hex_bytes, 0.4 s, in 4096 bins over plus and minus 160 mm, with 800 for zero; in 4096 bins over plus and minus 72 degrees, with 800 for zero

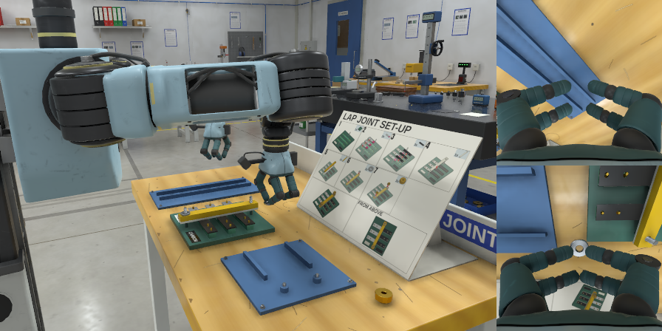R 58 344 856, 0 100 -1, -40 1 92, 13, tips 19 -14 109, 19 15 109, -19 8 105, -19 -8 106. L -111 338 1237, 0 100 0, 31 0 95, 19, tips 19 18 109, 19 -17 109, -19 -17 109, -19 17 109. Base. Camera 425, -1 28 96, 100 2 0

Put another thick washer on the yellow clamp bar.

7D9C4485580180D7F4FFF800800800800800800800800800800800800805802801800800800D50800800800800800800800800800800800800800800800
